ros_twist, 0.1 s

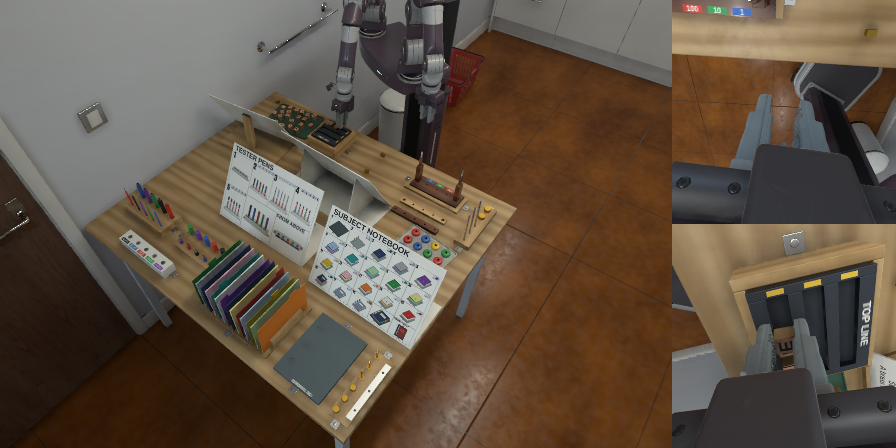R 360 136 104, 12 7 -99, 88 45 14, 19. L 137 431 269, -1 0 -100, 35 -94 -1, 23. Base. Camera 1013 1646 1420, -24 -59 -77, -91 41 -3

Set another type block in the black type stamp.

right_twist: {linear: {x: 0.001, y: 0.000, z: -0.025}, angular: {x: 0.00, y: 0.00, z: 0.00}}
right_gripper: {position: 0.013}
left_twist: {linear: {x: 0.000, y: 0.000, z: 0.000}, angular: {x: 0.00, y: 0.00, z: 0.00}}
left_gripper: {position: 0.023}
cmd_vel: {linear: {x: 0.000, y: 0.000}, angular: {z: 0.00}}
